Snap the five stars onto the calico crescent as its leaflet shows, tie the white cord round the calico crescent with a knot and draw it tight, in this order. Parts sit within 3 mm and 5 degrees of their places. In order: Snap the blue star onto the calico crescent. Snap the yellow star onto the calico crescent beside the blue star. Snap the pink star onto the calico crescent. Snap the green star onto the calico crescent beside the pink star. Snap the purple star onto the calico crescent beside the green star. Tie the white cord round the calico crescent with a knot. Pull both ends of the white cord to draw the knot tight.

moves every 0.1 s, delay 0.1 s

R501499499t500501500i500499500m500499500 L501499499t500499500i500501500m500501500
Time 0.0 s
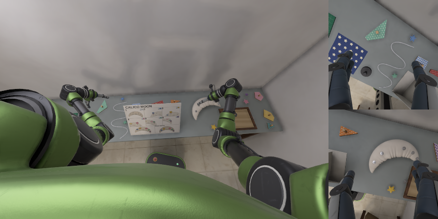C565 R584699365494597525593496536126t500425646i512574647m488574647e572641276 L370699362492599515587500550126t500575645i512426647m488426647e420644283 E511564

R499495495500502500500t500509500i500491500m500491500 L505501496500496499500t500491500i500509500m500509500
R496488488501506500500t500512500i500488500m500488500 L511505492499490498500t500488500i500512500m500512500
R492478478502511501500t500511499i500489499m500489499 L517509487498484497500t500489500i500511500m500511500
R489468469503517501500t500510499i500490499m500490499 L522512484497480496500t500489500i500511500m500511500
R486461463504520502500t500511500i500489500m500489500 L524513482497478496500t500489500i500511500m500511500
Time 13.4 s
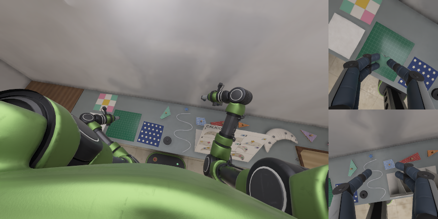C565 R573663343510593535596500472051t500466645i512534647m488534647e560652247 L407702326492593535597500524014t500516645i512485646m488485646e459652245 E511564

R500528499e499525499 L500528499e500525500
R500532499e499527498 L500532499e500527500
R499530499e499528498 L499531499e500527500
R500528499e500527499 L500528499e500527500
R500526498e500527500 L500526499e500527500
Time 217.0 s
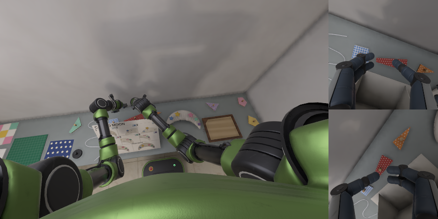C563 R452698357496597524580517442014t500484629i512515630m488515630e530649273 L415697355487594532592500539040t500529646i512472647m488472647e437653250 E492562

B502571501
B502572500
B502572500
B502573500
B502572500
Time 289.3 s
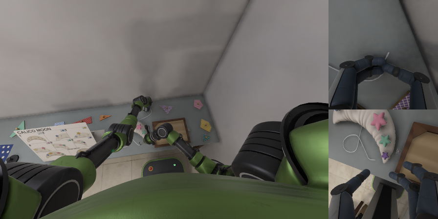C562 R470707300473595516584515552057t500461645i512551646m488520646e564653242 L463738378500600501550499587000t500506627i512495630m488495630e447638289 E492562

Lt500497502i500504501m500504501
hold
Lt500497501i500503500
Lt500496501
Lt500498499i500503498m500503498
Lt500491494i500509495m500509495
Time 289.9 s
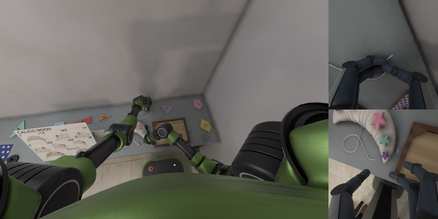C562 R470707300473595516584515552057t500461645i512551646m488520646e564653242 L463738378500600501550499587000t500505629i512497631m488497631e447638289 E492562

Lt500485488i500514491m500514491
Lt500484487i500515490m500514490
Li500514491m500513491
Lt500485489m500513492
hold
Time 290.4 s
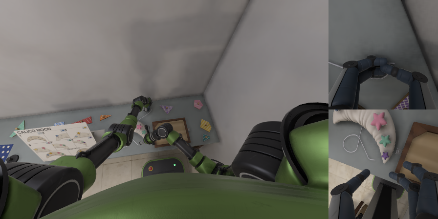C562 R470707300473595516584515552057t500461645i512551646m488520646e564653242 L463738378500600501550500587000t500503626i512500628m488500628e447638289 E492562

Li500513493
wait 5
L500498495
L500490495
L500480493
L498471492
L496468485
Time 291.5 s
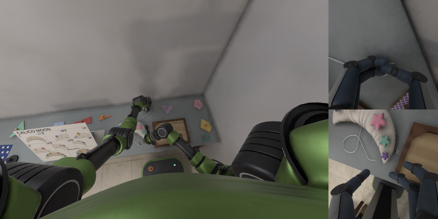C563 R471707299473595516584515552057t500461645i512551646m488520646e564652240 L463735375500600500550500586000t500503627i512500629m488500629e447641284 E492562

L493468480
L492468477
L492469477
L492469477
L491469477
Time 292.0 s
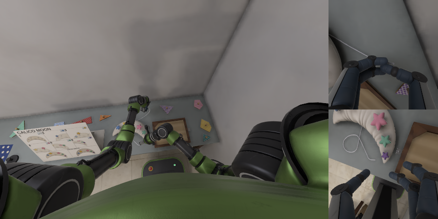C562 R471707299473595516584515552057t500461645i512551646m488520646e564652241 L460722368500600500550500586000t500503627i512500629m488500629e445648270 E492562

L490469477
L488469477
L485470479
L483470480
L480471482500501500500
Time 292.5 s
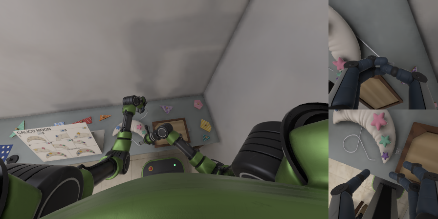C562 R471707299473595516584515552057t500461645i512551646m488520646e564652241 L455710360500600501550500586000t500503627i512500629m488500629e444651259 E492562

L478472483
L476472485499502500500
L475473485
L475473485499502500500
L474475484
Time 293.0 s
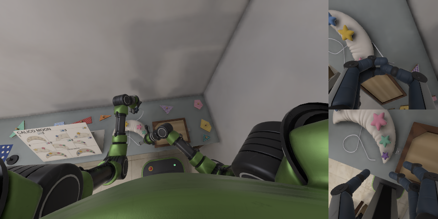C562 R471707299473595516584515552057t500461645i512551646m488520646e564652241 L446698353500600500552500586000t500503627i512500629m488500629e442652253 E492562

L475478480500503500500
L476481476500504500500
L478486472500505500500
L480491468500506500500
L483497465500507501500
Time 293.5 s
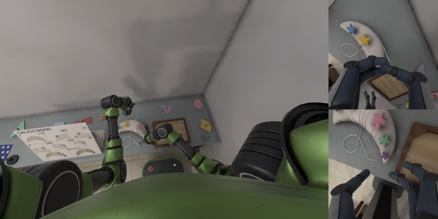C562 R471707299473595516584515552057t500461645i512551646m488520646e564652241 L436690345500600501556499583000t500503627i512500629m488500629e441653248 E492562

L485502464499507501500
L487507464499507500500
L487512465499507500500
L489517467500507500500
L490521469500507500500
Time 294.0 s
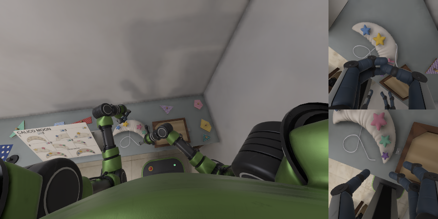C562 R471707299473595516584515552057t500461645i512551646m488520646e564652241 L430692331500600500564500577000t500503627i512500629m488500629e443654237 E492562

L491524471500507500500
L491527473499506500500
L491529473500506500500
L491529474500505501500
L492530475500505501500
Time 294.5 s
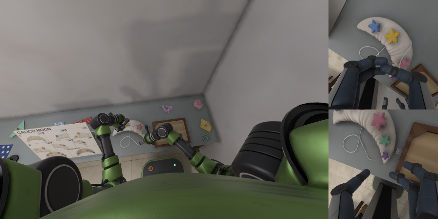C562 R471707300473595516584515552057t500461645i512551646m488520646e564653241 L426703319500600500571500571000t500503627i512500629m488500629e446653228 E492562

L492530476500505501500
L493531477500505500500
L493532479500505500500
L493533480500505500500
L493533481500505500500
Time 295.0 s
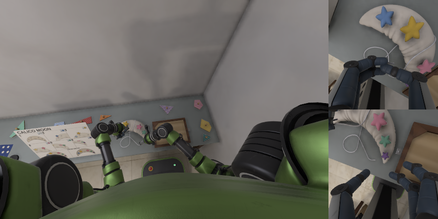C562 R471707300473595516584515552057t500461645i512551646m488520646e564653241 L423716310500600500575500566000t500503627i512500629m488500629e450653223 E492562

L494531484500504500500
L495529486500504500500
L496526490
L497522493
L499515496
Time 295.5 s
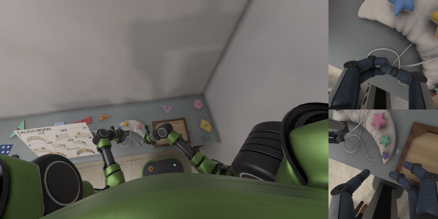C562 R471707300473595516584515552057t500461645i512551646m488520646e564653241 L420728305500600500579500561000t500503627i512500629m488500629e452652223 E492562

hold
hold
L500500499
hold
hold
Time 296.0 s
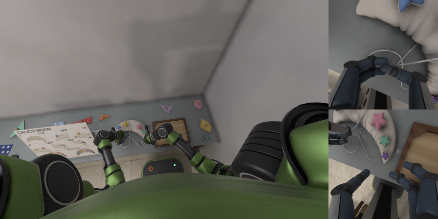C562 R471707300473595516584515552057t500461645i512551646m488520646e564653241 L420731304500600500579500561000t500503627i512500629m488500629e452652223 E492562

hold
hold
Lt500488492i500511495m500511495
Lt500523512i500495507m500495507
Li500483509m500491508
Lt500522511i500482509m500489508
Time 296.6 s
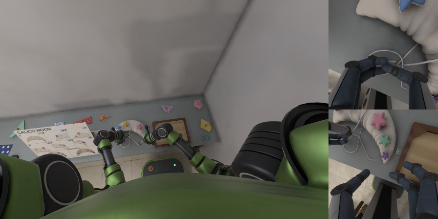C562 R471707300473595516584515552057t500461645i512551646m488520646e564653241 L420731304500600500579500561000t500511632i512499633m488499633e452652223 E492562

Lt500516508i500481508m500490507
Lt500513506i500480506m500492506
Lt500512505i500479504m500493505
Li500479503m500494505
Li500482502m500494504
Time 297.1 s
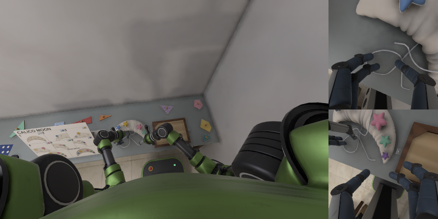C562 R471707300473595516584515552057t500461645i512551646m488520646e564653241 L420731304500600500579500561043t500537645i512468644m488485643e452652223 E492562

Li500487502
Li500490501
Li500494501
hold
hold
hold
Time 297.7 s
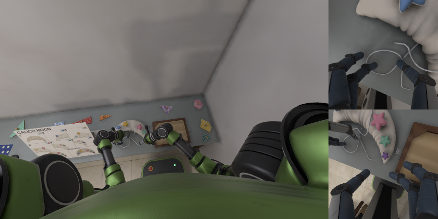C562 R471707300473595516584515552057t500461645i512551646m488520646e564653241 L420731304500600500579500561057t500539645i512449647m488481646e452652223 E492562

R500497499 L500497499
R500490499e500491500 L500490499e500491499
R500482499e500482500 L501482499e500482500
R501475499e500474500 L501475499e500474500
R501475499e500474500 L501475499e500474500
R501480499e500480500 L500480499e500480500
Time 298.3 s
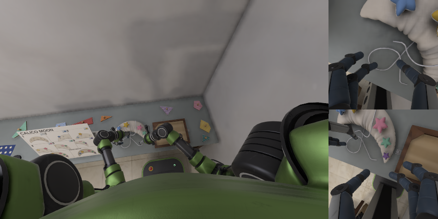C562 R471707300473595516584515552057t500461645i512551646m488520646e564654241 L420731304500600500579500561057t500539645i512449647m488481646e452654223 E492562

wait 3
R500499500
hold
hold
Lt500495500i500505500m500503500
Lt500481501i500520500
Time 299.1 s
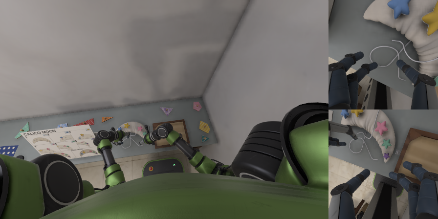C562 R471707300473595516584515552057t500461645i512551646m488520646e564653241 L420731304500600500579500561057t500539645i512449647m488481646e452652223 E492562

Lt500481501i500518501
Lt500483500i500516501
Li500515500
Li500516499
Li500513499
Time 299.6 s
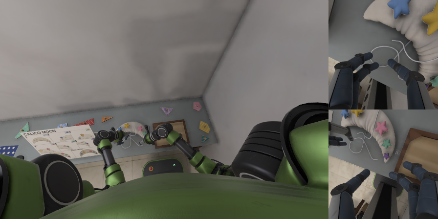C562 R471707300473595516584515552057t500461645i512551646m488520646e564653241 L420731304500600500579500561023t500517646i512471648m488483646e452652223 E492562

hold
hold
L502498500501507501500
L503496500502514501500
L503495501503520501500
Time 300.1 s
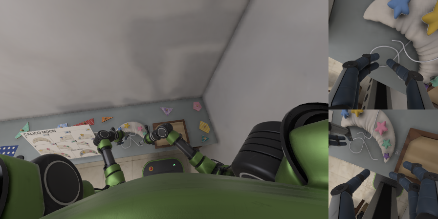C562 R471707300473595516584515552057t500461645i512551646m488520646e564653242 L420731304500600500580500560015t500516646i512483647m488483646e452652223 E492562

L503494501504523501500
L503494501504524501500
L504494501504524501500
L504494501503524501500
L504494501503524501500
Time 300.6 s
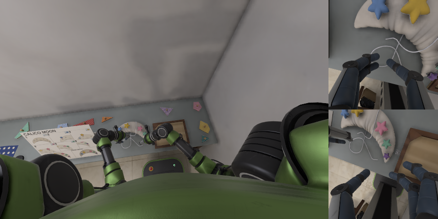C562 R471707300473595516584515552057t500461645i512551646m488520646e564653241 L421729305499600506594499533015t500516646i512484647m488483646e450653225 E492562

L504495501503524501500
L504495501503524501500
L504494501504524501500
L503494501504524501500
L503494501504524502500
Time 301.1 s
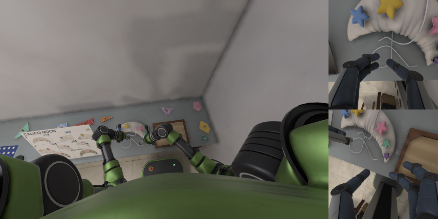C562 R471707300473595516584515552057t500461645i512551646m488520646e564653241 L423727305500599511600500500015t500516646i512484647m488483646e449653227 E492562

L503495501503524502500
L504495501503524502500
L504496502503524502500
L504497501504524503500
L504498501504524503500
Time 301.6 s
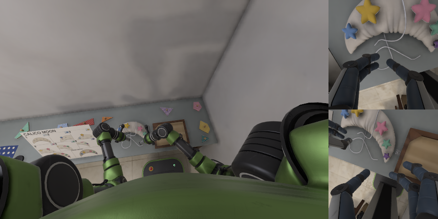C562 R471707300473595516584515552057t500461645i512551646m488520646e564653241 L424725306502599516594504466015t500516646i512484647m488483646e447653229 E492562

L504499501504523504500
L505500502504523504500
L505501502504523505500
L505502501504523506500
L505502501504523506500
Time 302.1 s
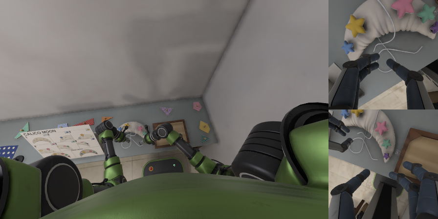C562 R471707300473595516584515552057t500461645i512551646m488520646e564653241 L426725307502598521577511438015t500516646i512484647m488483646e446654230 E492562

L505502501505523506500
L504502502505523506500
L504502501505523506500
L504502502504523506500
L504502502504523506500
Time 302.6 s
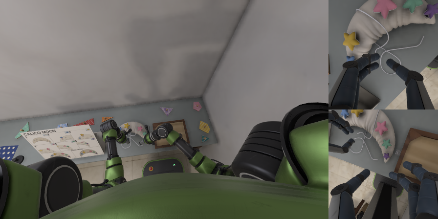C562 R471707300473595516584515552057t500461645i512551646m488520646e564653241 L427726308502596527552522417015t500516646i512484647m488483646e446653228 E492562

L505502502504524506500
L505502501505523506500
L505502501505523506500
L504502502505523506500
L504503501504523506500
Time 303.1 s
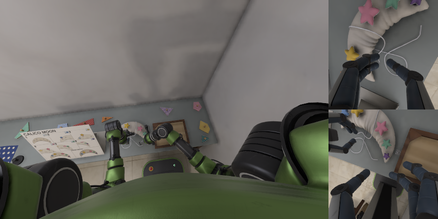C562 R471707300473595516584515552057t500461645i512551646m488520646e564653241 L429727309504595532521530407015t500516646i512484647m488483646e446653226 E492562

L504503502504523506500
L504502501504522505500
L504502502504520505500
L503501501503514503500
L502500500502508502500
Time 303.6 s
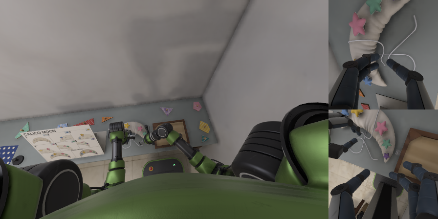C562 R471707300473595516584515552057t500461645i512551646m488520646e564653241 L431728311507593536488536408015t500516646i512484647m488483646e446653224 E492562

hold
hold
hold
L501507501
L501514503
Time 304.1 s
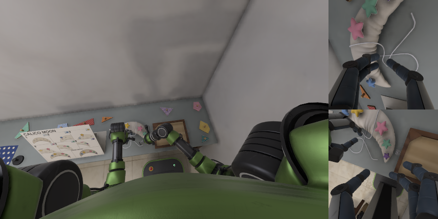C562 R471707300473595516584515552057t500461645i512551646m488520646e564653241 L431728311508593537481537409015t500516646i512484647m488483646e445653223 E492562

L501520505
L501522506
L502520506
L502517505
L502514504
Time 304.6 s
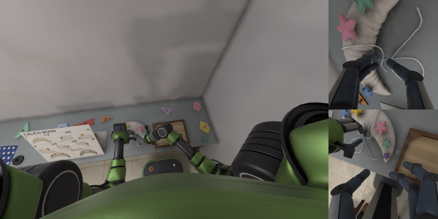C562 R471707300473595516584515552057t500461645i512551646m488520646e564653241 L431736313508593536481537409015t500516646i512484647m488483646e445653227 E492562

L501512504
L501512503
L501510503
L501507502
Lm500500501
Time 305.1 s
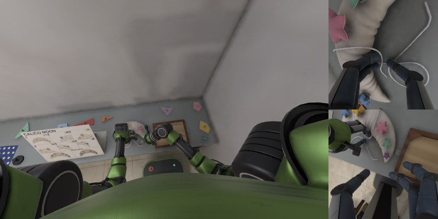C562 R471707300473595516584515552057t500461645i512551646m488520646e564653242 L432741315508593537481537409014t500515646i512484647m488484646e444654230 E492562

hold
hold
Lm500498501
Lm500497501
hold
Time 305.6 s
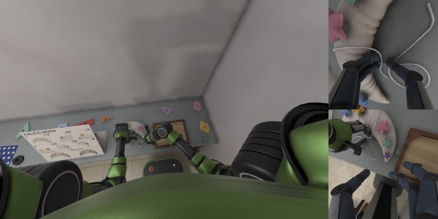C562 R470707300473595516584515552057t500461645i512551646m488520646e564653242 L432741315508593537481537409013t500514645i512484647m488484647e444654231 E492562

Lm500496500
L502500500500499500500
L504498500499497500500m500497499
L506498500498492500500m500499499
L507499500497487501500m500501499
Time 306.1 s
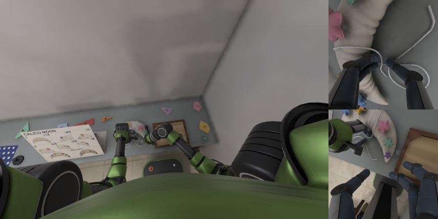C562 R471707300473595516584515552057t500461645i512551646m488520646e564653242 L433741315507593536483537409015t500515645i512484647m488482646e444654231 E492562

L507500499497488501500m500503500
L505500499498492500500
hold
Lm500500501
Li500499500
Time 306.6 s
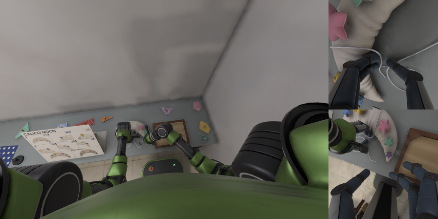C562 R471707300473595516584515552057t500461645i512551646m488520646e564653241 L434741315502594534494534406014t500515646i512484647m488484646e443654232 E492562

hold
Lt500494500m500505500
Li500510501m500508500
hold
hold
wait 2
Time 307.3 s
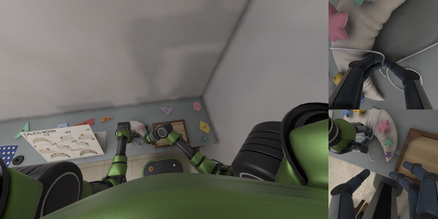C562 R471707300473595516584515552057t500461645i512551646m488520646e564653241 L434741315503594534494534406001t500510646i512492648m488491647e443654232 E492562

hold
hold
hold
hold
Lt500495498i500505497
Li500503497
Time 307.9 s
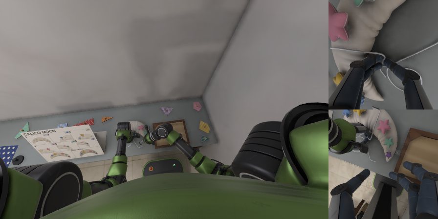C562 R471707300473595516584515552057t500461645i512551646m488520646e564653241 L434741315503594534494534406000t500510646i512493648m488492647e444654232 E492562

hold
Li500501498
hold
hold
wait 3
L500495498
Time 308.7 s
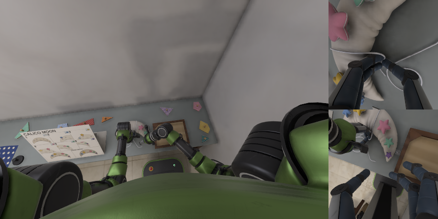C562 R471707300473595516584515552057t500461645i512551646m488520646e564653241 L434741315503594534494534406000t500506644i512493646m488492647e444654232 E492562

L500491498499499500500
L500488497498498500500
L500487498
L500487497498498500500
L500488498498498500500
